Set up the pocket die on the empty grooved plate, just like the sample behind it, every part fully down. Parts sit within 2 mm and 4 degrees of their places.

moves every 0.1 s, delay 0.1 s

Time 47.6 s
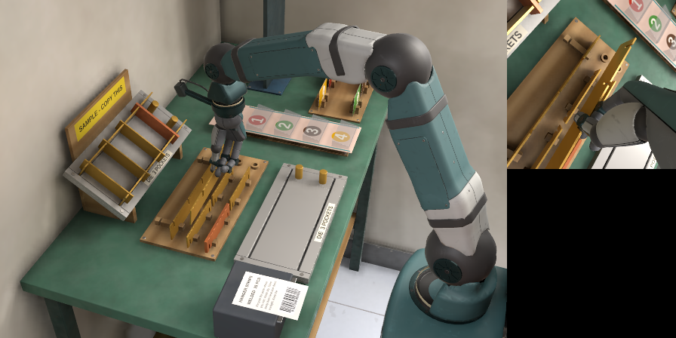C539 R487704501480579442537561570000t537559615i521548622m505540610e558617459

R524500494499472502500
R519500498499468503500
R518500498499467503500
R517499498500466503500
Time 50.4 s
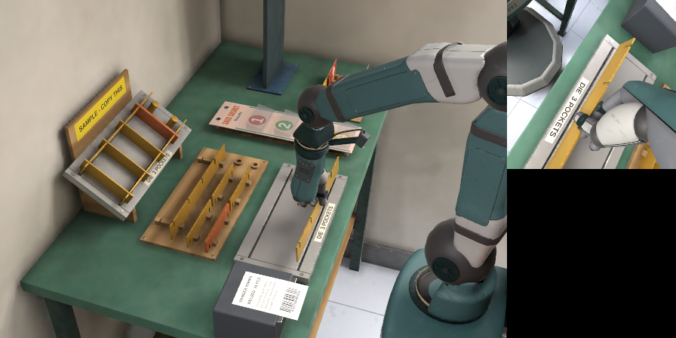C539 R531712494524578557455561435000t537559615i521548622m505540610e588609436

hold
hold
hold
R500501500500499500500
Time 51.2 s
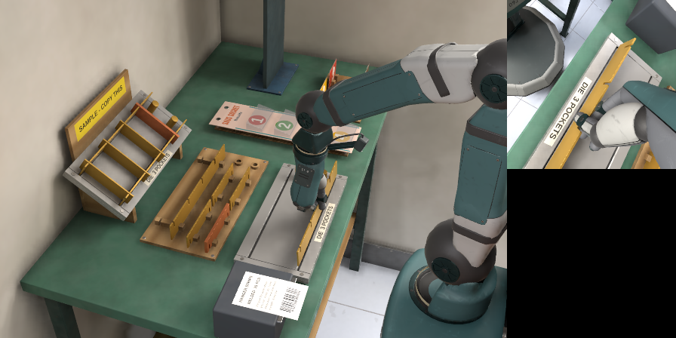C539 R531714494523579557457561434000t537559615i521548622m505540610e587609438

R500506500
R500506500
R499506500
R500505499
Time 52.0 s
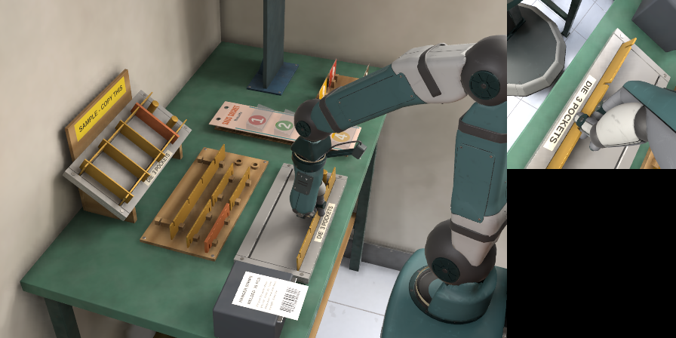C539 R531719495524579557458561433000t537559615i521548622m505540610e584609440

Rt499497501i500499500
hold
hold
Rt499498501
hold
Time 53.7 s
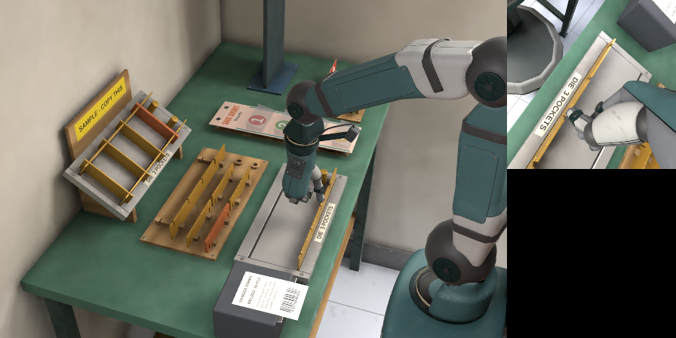C539 R523709497523579557458561433000t550555612i521547622m505540610e582609441

R449498519
R447500520
R446500520500500501500
R446500520
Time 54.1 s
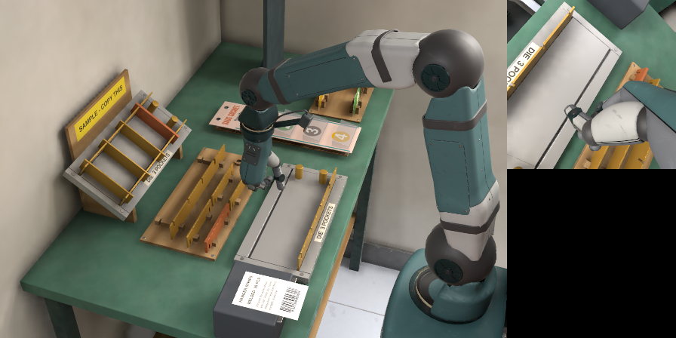C539 R501708505524579556457561433000t553555611i521547622m505540610e565613452

R447500519
R447500519500500501500
R449501519
R453503518
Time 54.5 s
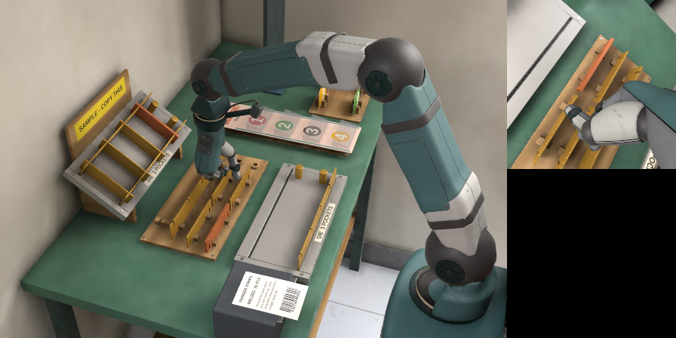C539 R481708512524579556457560433000t553555611i521547622m505540610e552620459

R466503513
R480502508
R492500503
hold
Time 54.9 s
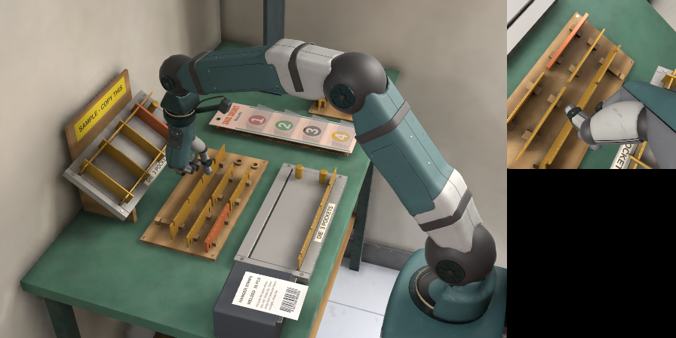C539 R468709517524579556457560433000t553555611i521547622m505540610e539629465

R500500500
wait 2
R500505500500501500500
R500512500
R500519500
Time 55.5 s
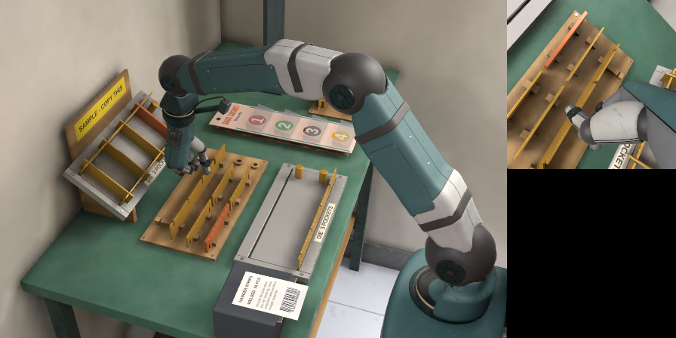C539 R468711517524579556456560433000t553555611i521547622m505540610e539630466

R501521499
R502518499
R503511499
R503505499
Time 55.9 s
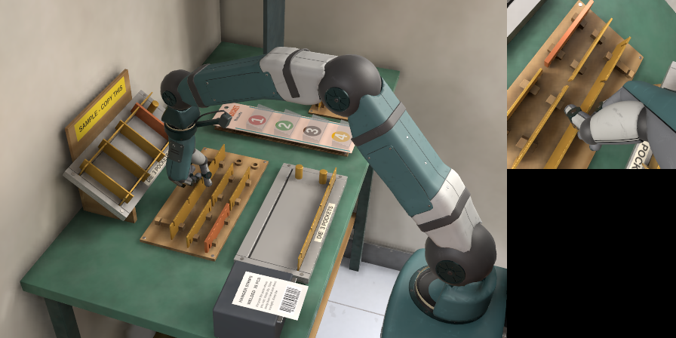C539 R468718517524579556456560433000t553555611i521547622m505540610e538631466

hold
hold
Rt498498502
Rt490506501
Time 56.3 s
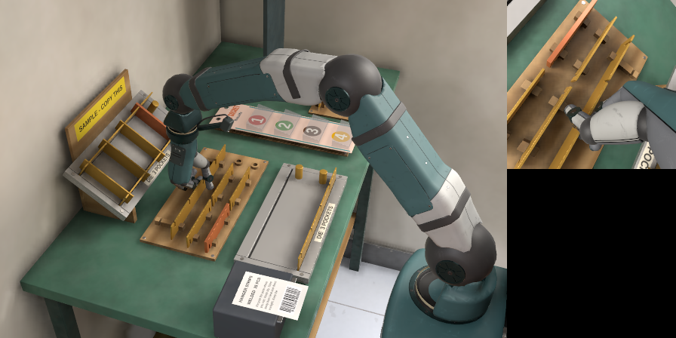C539 R469719517524579556456560433000t553555611i521547622m505540610e538630466

hold
Rt490506500
Rt492502501
Rt492501501
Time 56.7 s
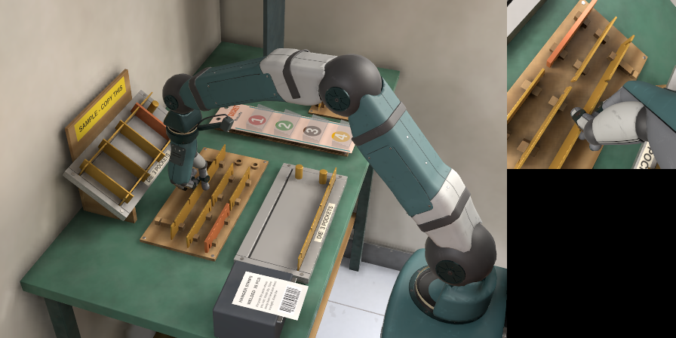C539 R469719517524579556456560433000t544560612i521547622m505540610e538630466

Rt491500502
Rt491499503i499502500
Rt491499503i499503501
Rt491498503i499504501
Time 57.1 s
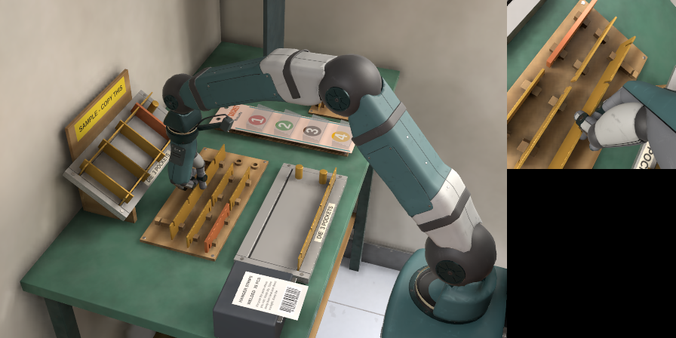C539 R469719517524579556456560433000t538560614i521547622m505540610e538630466

Rt490497503i500503500
R500501500t490496503i501503500
hold
hold
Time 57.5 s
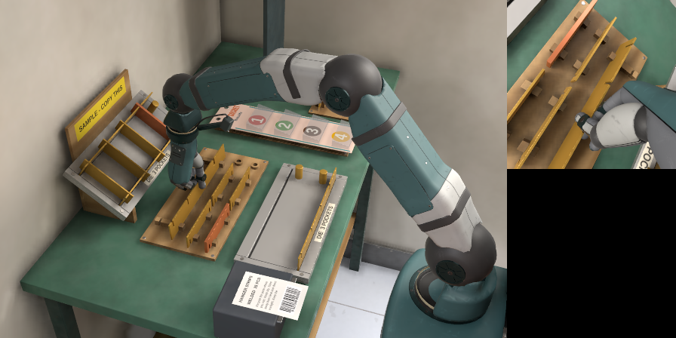C539 R469719516524579556456560433000t535559615i520549621m505540610e538630466

R500499500
R500495500
R500487500
R502478500
R508472497
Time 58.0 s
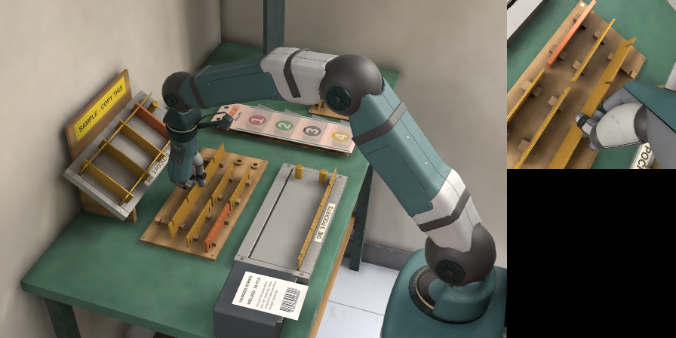C539 R469716517524579556456560433000t535559615i520551622m505540610e540629465

R517469493500500501500
R531476488501501501500
R544486483501501502500
R551494481501500502500
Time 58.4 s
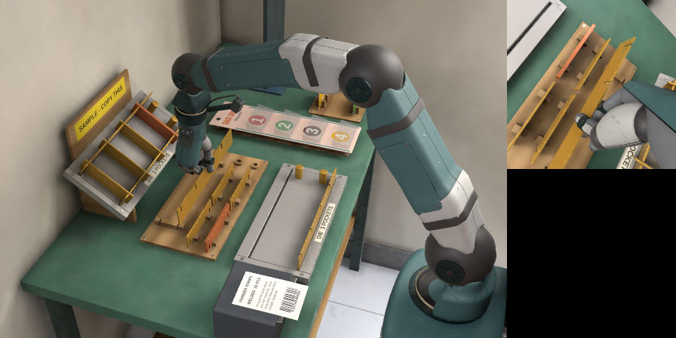C539 R479705513523579557455560434000t535559615i520551622m505540610e552619459

R553497480501500501500
R550502480501501501500
R545506482501501501500
R532512487
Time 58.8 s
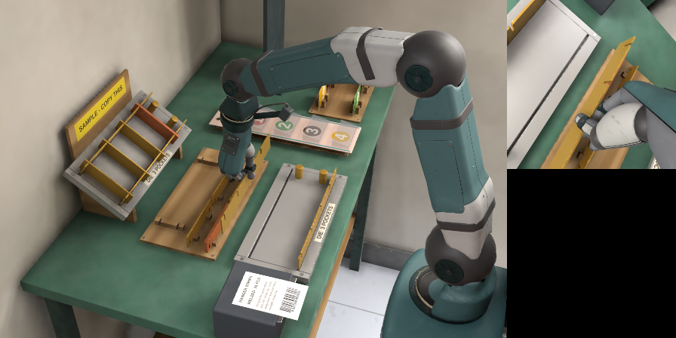C539 R498705506521579558453560435000t535559615i520551622m505540610e566612451

R519517493
R508516497
R502511499
hold
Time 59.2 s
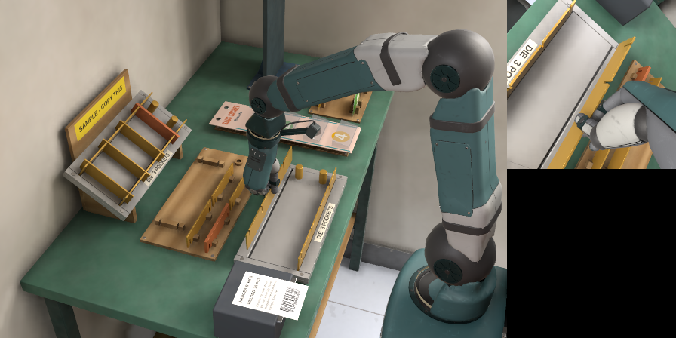C539 R508711503521578559453560436000t535559615i520551622m505540610e572611448

hold
hold
hold
hold
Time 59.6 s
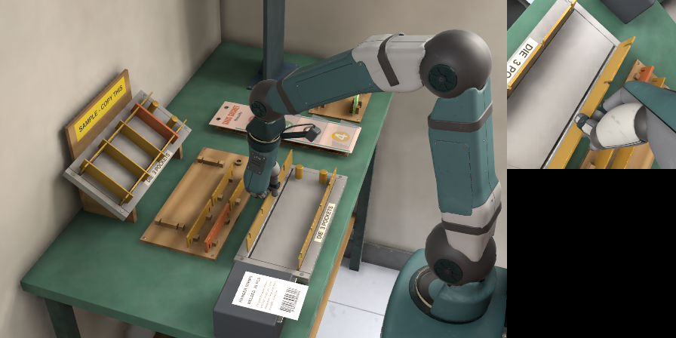C539 R508712503521578559453560436000t535558615i520551622m505540610e572611448

R500501500
R501503500
R501506500
R501507500500500501500
R500506500
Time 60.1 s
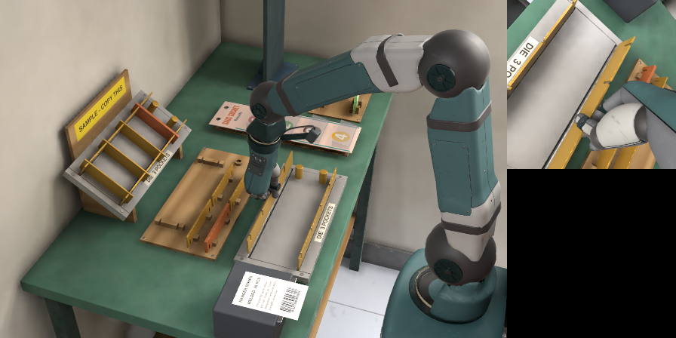C539 R508714503521578559453560436000t535558615i520551622m505540610e571611449

R500505500
R500506500
R500507500
R500505499
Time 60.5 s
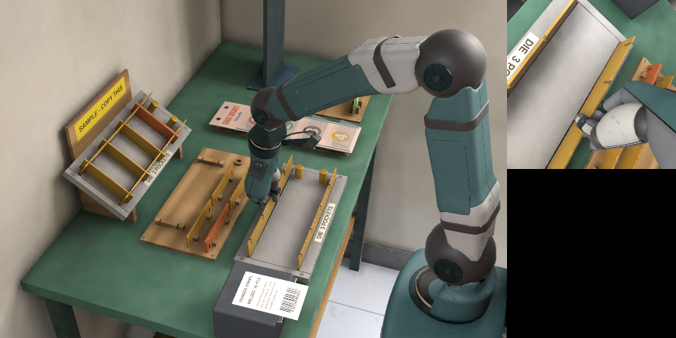C539 R508717503520578559452560436000t535558615i520551622m505540610e570611449

R500504499
hold
hold
Rt499502499i501496500
